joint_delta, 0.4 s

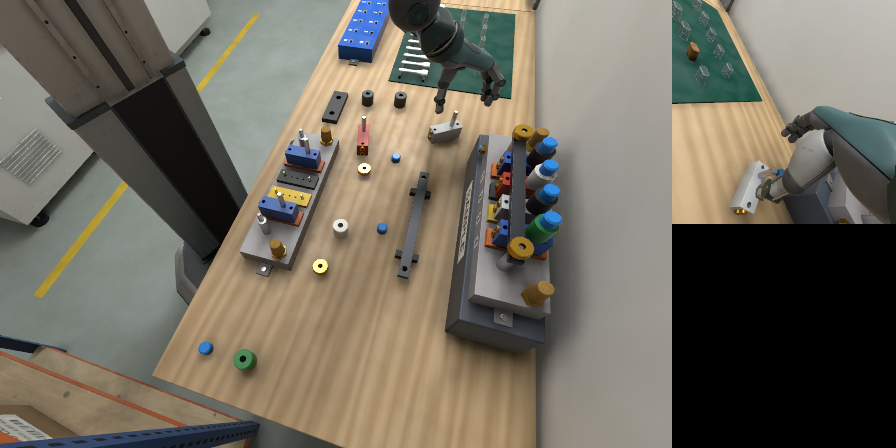R joints -45 77 85 -25 -9, 485 439 80, 14 0 -99, 60 79 9, 79, tips 15 0 124, 21 94 126, 4 94 125. Torso joints 884. Base. Camera 679 -115 524, -37 34 -86, 73 68 -5

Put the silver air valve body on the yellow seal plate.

R505470553516409499t500500500i500501500m500501500 B500500500
